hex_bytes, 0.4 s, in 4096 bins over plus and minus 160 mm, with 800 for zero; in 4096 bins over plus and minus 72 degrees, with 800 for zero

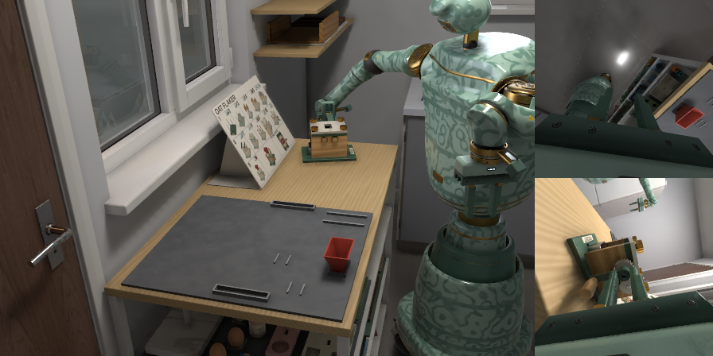R 205 687 1901, 0 0 -100, 0 -100 0, 21. L 419 563 987, 1 100 0, -100 1 -5, 38. Base. Camera 772, -2 43 90, 100 5 0

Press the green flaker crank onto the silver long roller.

800802872800800800FFF7FC7FF7FD800800800A6A8007FE7FF
